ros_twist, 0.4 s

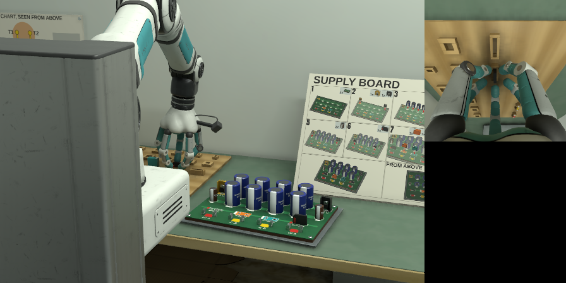R 740 174 39, -1 14 -99, -59 80 11, 34, tips 0 -25 147, 24 -8 146, 15 20 146, -15 20 146, -24 -8 147. Base. Camera -782 -509 607, 89 34 -30, 35 -94 -1

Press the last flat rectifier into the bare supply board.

twist: {linear: {x: 0.001, y: 0.000, z: -0.002}, angular: {x: 0.00, y: 0.00, z: 0.00}}
gripper: {position: 0.026}
thumb: {thumb_x: 0.000, thumb_y: 0.013, thumb_z: 0.000}
index: {index_x: -0.010, index_y: 0.002, index_z: 0.000}
middle: {middle_x: -0.008, middle_y: -0.008, middle_z: 0.000}
ring: {ring_x: 0.008, ring_y: -0.010, ring_z: 0.000}
little: {little_x: 0.013, little_y: 0.005, little_z: 0.000}
cmd_vel: {linear: {x: 0.000, y: 0.000}, angular: {z: 0.000}}
